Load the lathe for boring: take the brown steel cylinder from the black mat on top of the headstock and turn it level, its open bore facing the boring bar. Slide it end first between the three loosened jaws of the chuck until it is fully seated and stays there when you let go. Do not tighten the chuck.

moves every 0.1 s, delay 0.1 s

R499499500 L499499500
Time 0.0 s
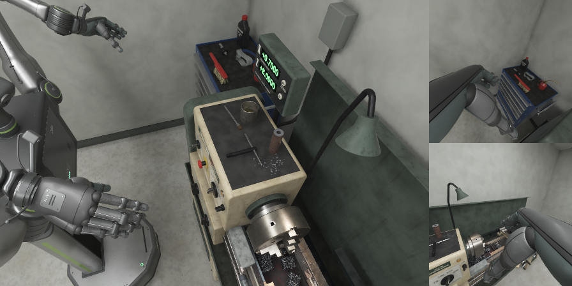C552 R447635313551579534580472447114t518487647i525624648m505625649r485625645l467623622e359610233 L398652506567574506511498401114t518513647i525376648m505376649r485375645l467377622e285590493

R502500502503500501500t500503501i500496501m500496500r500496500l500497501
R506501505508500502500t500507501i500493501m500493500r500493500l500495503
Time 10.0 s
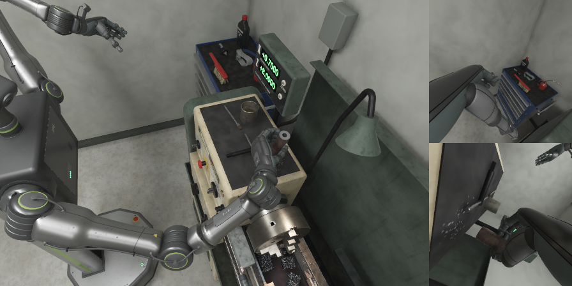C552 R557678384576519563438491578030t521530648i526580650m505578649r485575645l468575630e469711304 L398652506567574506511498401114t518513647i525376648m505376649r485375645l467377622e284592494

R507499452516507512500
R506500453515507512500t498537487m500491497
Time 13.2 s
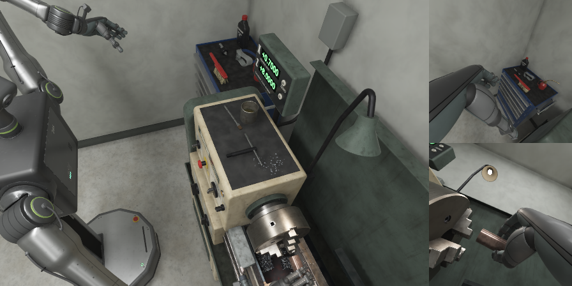C552 R573741296579534551536407506031t516528648i524577649m505577648r485575645l467575629e439738267 L399651505566574506511498401114t518513647i525376648m505376649r485375645l467377622e285591494

R497520503502501502500
R497513502
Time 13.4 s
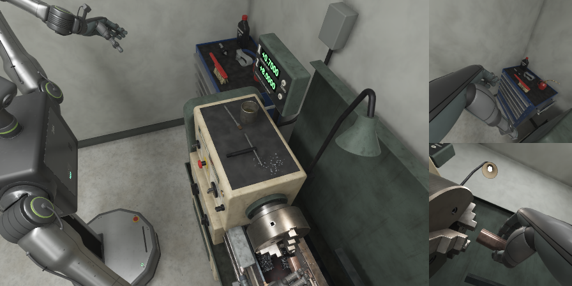C552 R573746296579534551537407504031t516528648i524577649m505577648r485575645l467575629e440740270 L399651505566574506511498401114t518513647i525376648m505376649r485375645l467377622e285591494

hold
R498500501
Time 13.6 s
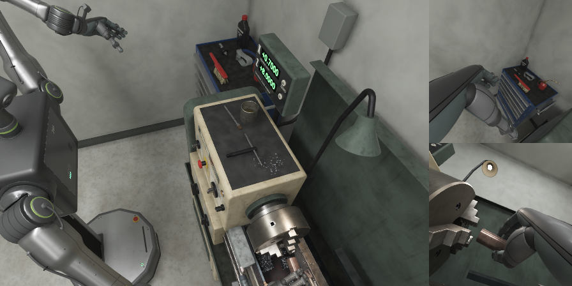C552 R572749296579534551538407503031t516528648i524577649m505577648r485575645l467575629e440741272 L399651505566574506511498401114t518513647i525376648m505376649r485375645l467377622e285591494

hold
R498497501t505539486
hold
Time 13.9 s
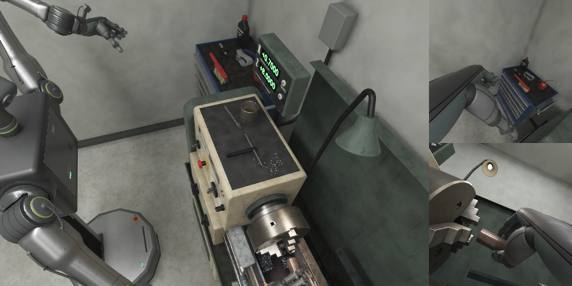C552 R573749296579534551538408503031t516528648i524577649m505577648r485575645l467575629e440741272 L399651505566574506511498401114t518513647i525376648m505376649r485375645l467377622e285591494

hold
hold
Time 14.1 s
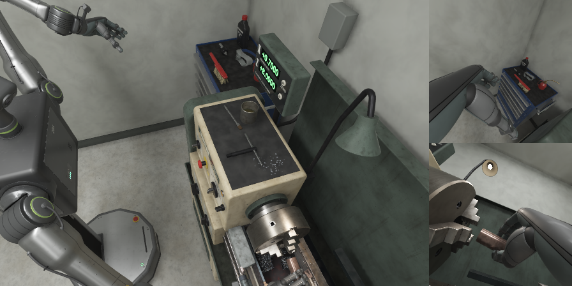C552 R573749296579534551538408503031t517528648i524577649m505577648r485575645l467575629e440741272 L399651505566574506511498401114t518513647i525376648m505376649r485375645l467377622e285591493

R497496501
R497495502
hold
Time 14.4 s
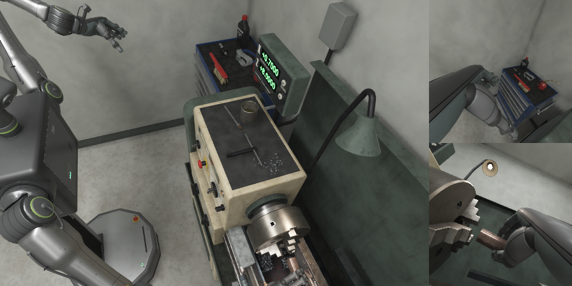C552 R572749296579534551538408503031t517528648i524577649m505577648r485575645l467575629e440741272 L399651505566574506511498401114t518513647i525376648m505376649r485375645l467377622e285591493

R497495502500500500500
hold
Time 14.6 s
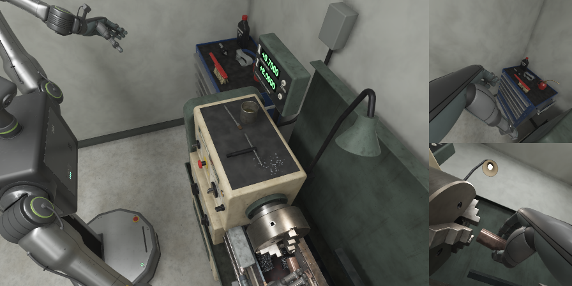C552 R572749297579534551538408503031t517528648i524577649m505577648r485575645l467575629e440741272 L399651505566574506511498401114t518513647i525376648m505376649r485375645l467377622e285591493

hold
hold
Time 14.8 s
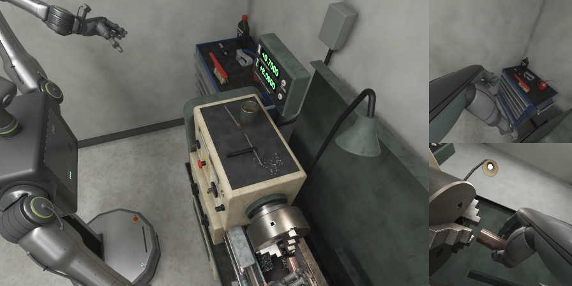C552 R572749297579535551538408503031t517528648i524577649m505577648r485575645l467575629e439741271 L399651505566574506511498401114t518513647i525376648m505376649r485375645l467377622e285591493

hold
R498496503501499500500t506540486r500495498
R497496504
R497496506501499500500
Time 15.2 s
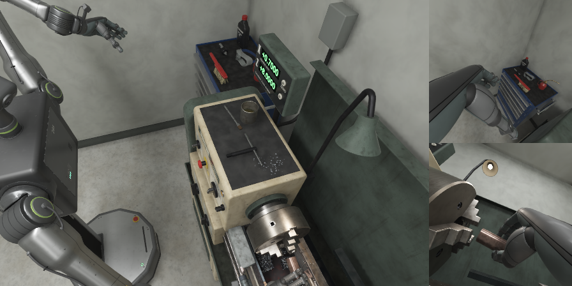C552 R572749297579534551538408503031t517528648i524577649m505577648r485575644l467575629e440741272 L399651505566574506511498401114t518513647i525376648m505376649r485375645l467377622e285591493

R497496506501499500500
R498496506501498500500
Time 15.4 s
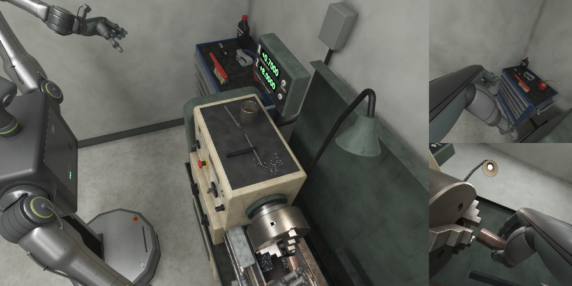C552 R572749298579534552538408503031t518528648i524577649m505576648r485574644l467575629e440741272 L399651505566574506511498401114t518513647i525376648m505376649r485375645l467377622e285591493

R498496506
R497496505501499500500
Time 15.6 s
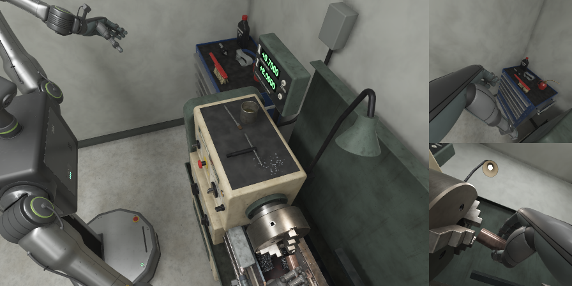C552 R572749299578534553538408503031t518528648i524577649m505576648r485574644l467575629e440741273 L398651505566574506511498401114t518513647i525376648m505376649r485375645l467377622e285591493

R496497505
R496496505
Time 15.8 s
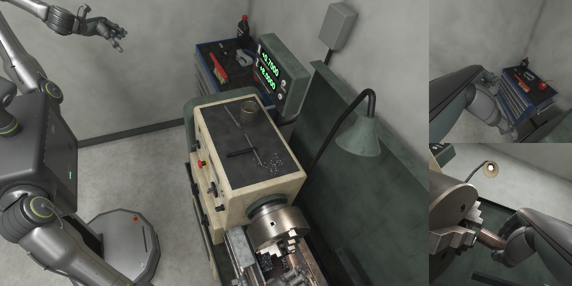C552 R572749300578534553539408502031t518528648i524577649m505576648r485574644l467575629e440741273 L399651505566574506511498401114t518513647i525376648m505376649r485375645l467377622e285591493

R496497505
hold
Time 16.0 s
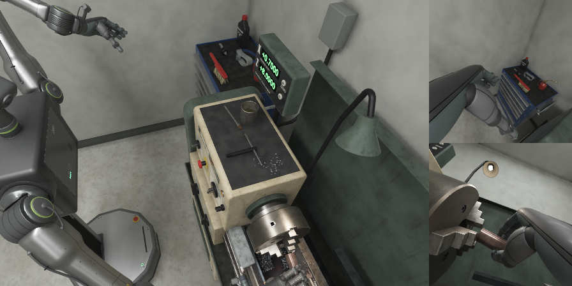C552 R572749300578534553539408502031t518528648i524577649m505576648r485574644l467575629e439742273 L399651505566574506511498401114t518513647i525376648m505376649r485375645l467377622e285591493

R497498503
R497498502
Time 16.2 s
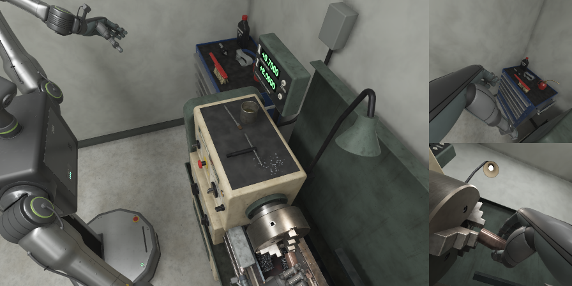C552 R572749301578534553539408502031t518528648i524577649m505576648r485574644l467575629e439742273 L398651505566574506511498401114t518513647i525376648m505376649r485375645l467377622e285591493

R497498502499500499500
R497497503497499499500
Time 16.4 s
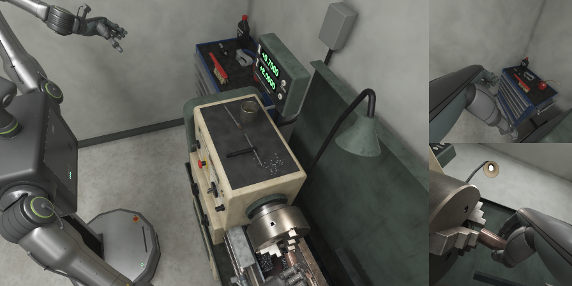C552 R571750301578534553539408502031t518528648i524577649m505576648r485574644l467575629e439742273 L399651505566574506511498401114t518513647i525376648m505376649r485375645l467377622e285591493

R497495504496499498500
R497493505495499498500
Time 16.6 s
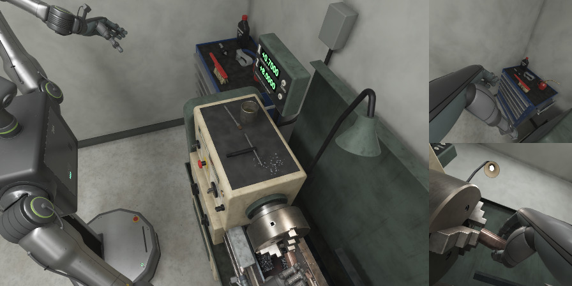C552 R571750301578534553538408503031t518528648i524577649m505576648r485574644l467575629e439742273 L399651505566574506511498401114t518513647i525376648m505376649r485375645l467377622e285591493

R497492505494499498500
R497492505493499498500
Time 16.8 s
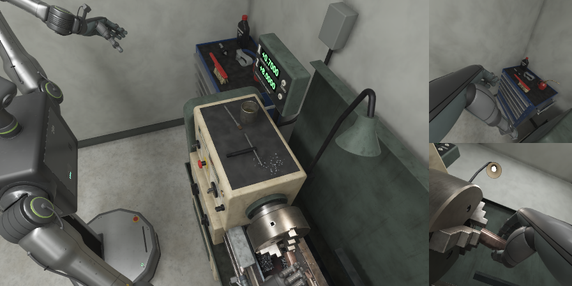C552 R571749302578535553537407507031t518528648i524577649m505576648r485574644l467575629e439742273 L399651505566574506511498401114t518513647i525376648m505376649r485375645l467377622e285591493

R497492505493499498500
R497492506494499498500
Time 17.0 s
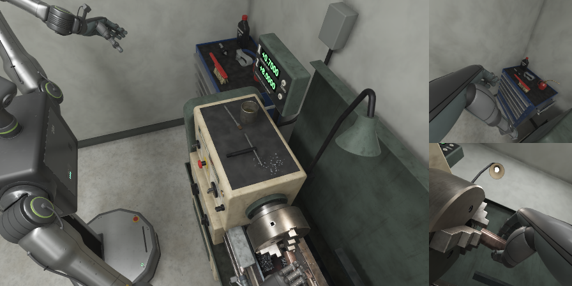C552 R571749303578536552536407511031t518528648i524577649m505576648r485574644l467575629e439742272 L399651505566574506511498401114t518513647i525376648m505376649r485375645l467377622e285591494

R496493506495499498500
R496493507t504540486m501495499r501497499
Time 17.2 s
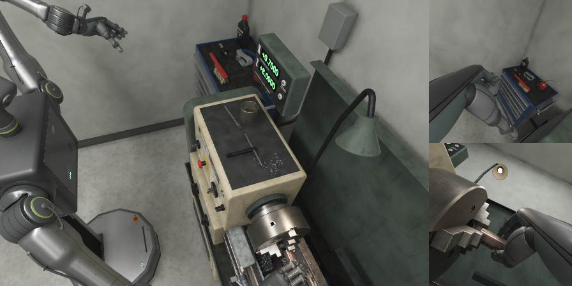C552 R571748304578537551535407514031t518528648i524577649m505576648r485574644l467575629e439742272 L399651505566574506511498401114t518513647i525376648m505376649r485375645l467377622e285591494

R496494508498500499500
R496495508
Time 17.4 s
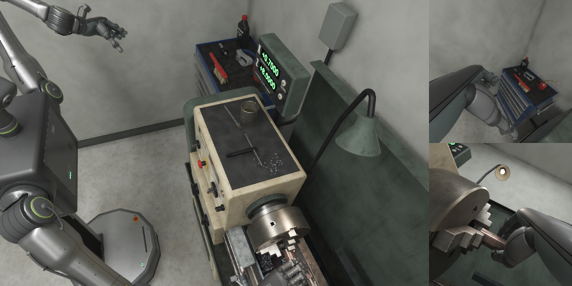C552 R571748304578538550534407516031t518528648i524577649m505576649r485574644l467575629e439742272 L399651505566574506511498401114t518513647i525376648m505376649r485375645l467377622e285591493

R495496508
R495496508
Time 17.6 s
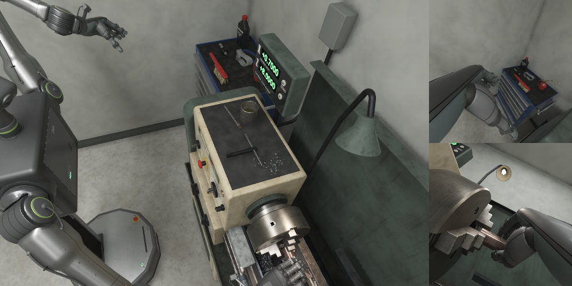C552 R570747306578538550534408517031t517528648i524577649m505577649r486575644l467575629e438743272 L399651505566574506511498401114t518513647i525376648m505376649r485375645l467377622e285591494

R495496508
R496496507
